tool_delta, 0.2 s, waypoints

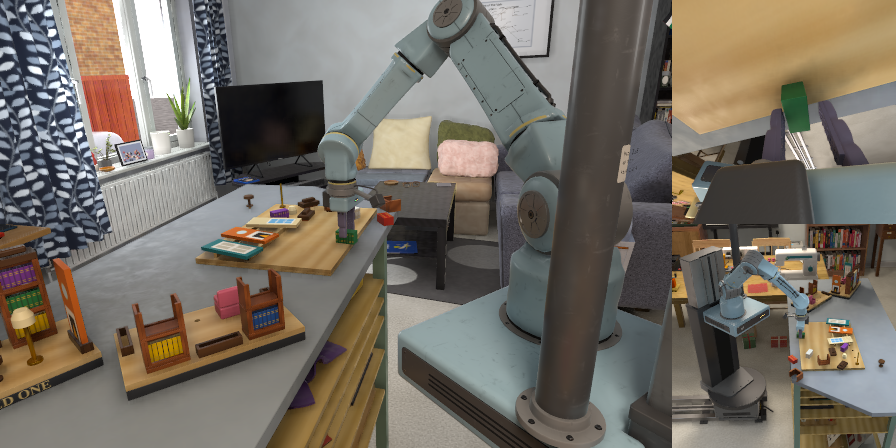R 3 348 985, 0 100 0, 41 0 91, 35. Camera 393, -1 32 95, 100 4 0

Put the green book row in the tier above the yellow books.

R500500511500500500500
